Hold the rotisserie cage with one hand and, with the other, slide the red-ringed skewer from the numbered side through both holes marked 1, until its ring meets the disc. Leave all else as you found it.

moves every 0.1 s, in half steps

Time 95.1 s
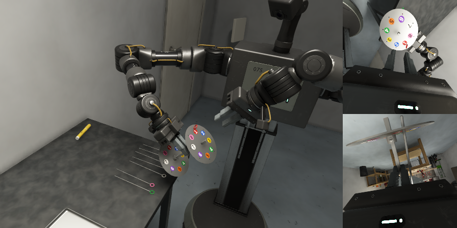C531 R525639419570564468547492588008e461584503 L548599412448578535416446497024e645553375

R388508526506500518500 L508488493
R387506518509500524500e500464510
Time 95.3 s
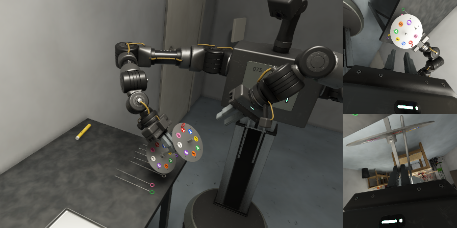C531 R514640422567568470547493588008e460582506 L549598411449578535416446497024e646552375

R386504514508500528500
R387502512510500531500
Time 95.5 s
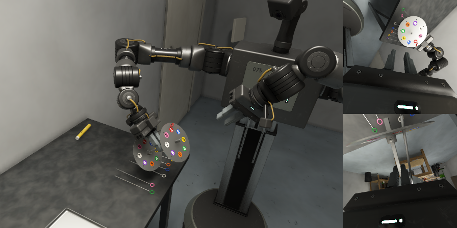C531 R502641424560575472548495588008e460578507 L549598411449578535416446497024e646552376

R384502513510500531500
R382502515510500531500
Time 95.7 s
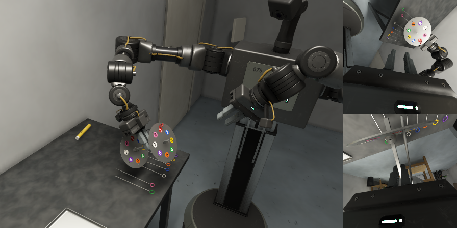C531 R490641425551582474548497588008e460575505 L549598411449578535416446497024e646552376

R382502515510500531500 L500500502
R384500513510500531500e506468475
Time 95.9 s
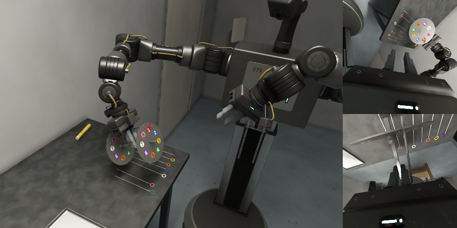C531 R478642427543587477548499588008e461573503 L549598411449578535416446497024e646552376

R384500513509500533500e509458469
R384498513509500533500e511456470
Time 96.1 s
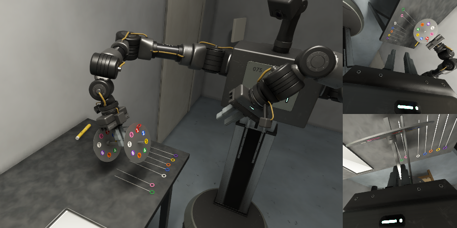C531 R466642428533592480548502588008e462569500 L548598411449578535416446497024e646552375

R382498515511500533500
R380498515511502533500
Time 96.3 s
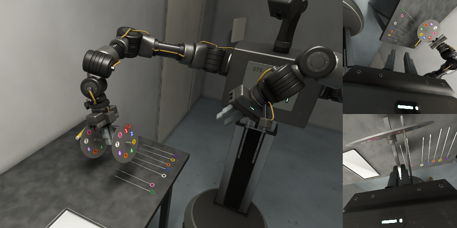C531 R454642429523596483548504588008e463566497 L549598411449578535416446497024e646552376

R382500513510502531500
R389510512508500530500
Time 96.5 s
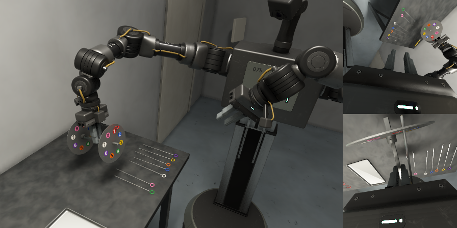C531 R442643431512598486548506588008e464565493 L549598411449578535416446497024e646552376

R395524512508500528500
R416542510507500522500
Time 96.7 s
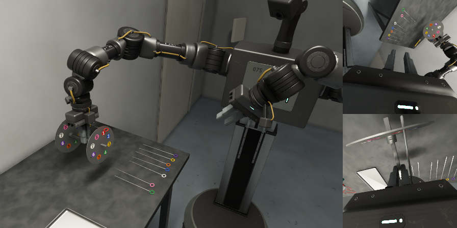C531 R431645432503599489547508588008e465565488 L549598411449578535416446497024e646552376

R441562507505500515500
R462578504
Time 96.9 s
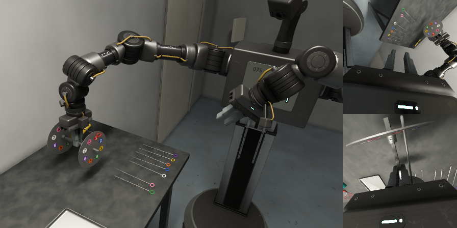C531 R424652433498600491546509588008e465569485 L549598411449578535416446497024e646552376

R477580503
R489566502
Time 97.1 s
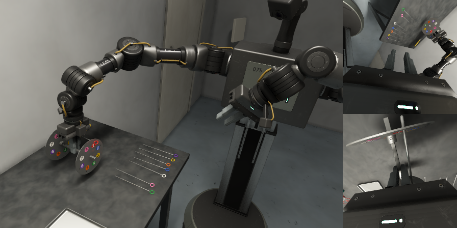C531 R421661433497600491546509588008e466575482 L548598411449578535416446497024e646552376

R498546500
R502524498
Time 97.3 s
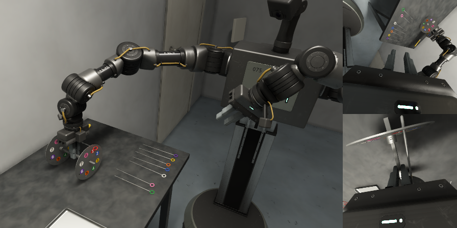C531 R420666433497600491546509588008e466578482 L548598411449578535416447497024e646552376

R502508500
hold
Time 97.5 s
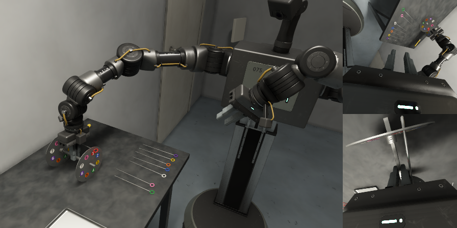C531 R421667433496600491546510588008e466579481 L549598411449578535416446497024e646552376

hold
hold
